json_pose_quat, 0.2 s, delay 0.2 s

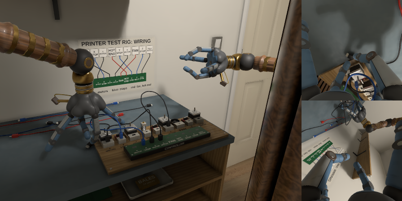R 583 -202 253, 33 94 0, 0 0 100, 24, tips 0 -22 178, 146 0 157, 0 21 178, -145 0 158. L 535 260 27, -1 0 -100, 97 24 -1, 19, tips 0 20 179, 145 0 158, 0 -19 178, -144 0 160. Base. Camera -176 386 451, 82 -44 -37, -47 -88 1
{"right": {"position": [0.583, -0.202, 0.253], "rotation": [0.117, 0.120, 0.698, 0.696], "gripper": 0.024, "thumb": [0.000, -0.022, 0.178], "index": [0.146, 0.000, 0.157], "middle": [0.000, 0.021, 0.178], "ring": [-0.145, 0.000, 0.158]}, "left": {"position": [0.535, 0.260, 0.027], "rotation": [0.002, -0.617, -0.787, 0.003], "gripper": 0.019, "thumb": [0.000, 0.020, 0.179], "index": [0.145, 0.000, 0.158], "middle": [0.000, -0.019, 0.178], "ring": [-0.144, 0.000, 0.160]}, "base": [0.000, 0.000, 0.000]}

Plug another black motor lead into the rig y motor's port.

{"right": {"index": [0.145, 0.000, 0.158], "middle": [0.000, 0.022, 0.178]}, "left": {"position": [0.535, 0.260, 0.009], "rotation": [-0.001, -0.618, -0.786, 0.003], "thumb": [0.000, 0.020, 0.178], "index": [0.146, 0.000, 0.157], "ring": [-0.147, 0.000, 0.156]}}
